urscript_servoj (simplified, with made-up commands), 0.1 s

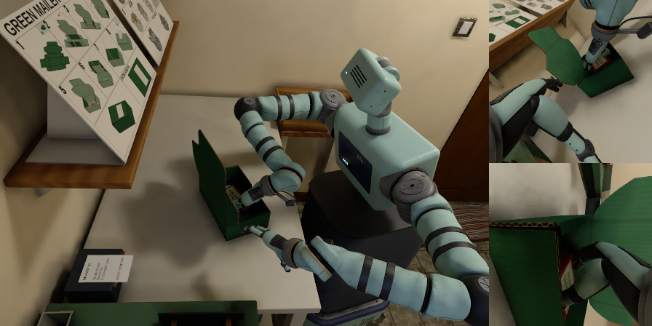R joints 106 31 -87 114 96 -138 123, 509 -37 51, 23 -59 -77, 94 34 2, 62, tips 13 1 105, 17 76 105, 2 74 104. L joints 79 94 -62 119 132 -37 -19, 514 199 114, 9 -28 -96, -51 81 -29, 81, tips 15 31 90, 17 -110 90, 3 -110 91. Torso joints 120. Base. Camera 776 649 824, -29 -72 -64, -95 31 8
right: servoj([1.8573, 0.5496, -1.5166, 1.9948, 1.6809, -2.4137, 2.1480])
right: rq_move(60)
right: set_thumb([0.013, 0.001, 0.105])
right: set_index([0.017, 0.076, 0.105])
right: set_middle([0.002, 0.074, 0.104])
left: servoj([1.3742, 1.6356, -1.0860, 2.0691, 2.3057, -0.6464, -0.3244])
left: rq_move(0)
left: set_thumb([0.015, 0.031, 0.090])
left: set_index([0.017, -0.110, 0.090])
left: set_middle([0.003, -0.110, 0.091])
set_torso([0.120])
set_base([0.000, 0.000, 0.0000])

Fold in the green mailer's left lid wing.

right: servoj([1.8447, 0.5525, -1.5102, 1.9883, 1.6790, -2.4020, 2.1267])
right: rq_move(107)
right: set_thumb([0.014, 0.030, 0.103])
right: set_index([0.016, 0.055, 0.104])
right: set_middle([0.005, 0.070, 0.105])
left: servoj([1.3804, 1.4954, -1.0703, 1.9016, 2.3560, -0.6994, -0.3861])
left: set_thumb([0.013, 0.031, 0.089])
left: set_index([0.017, -0.111, 0.089])
left: set_middle([0.003, -0.111, 0.091])
set_base([0.000, 0.000, -0.0001])
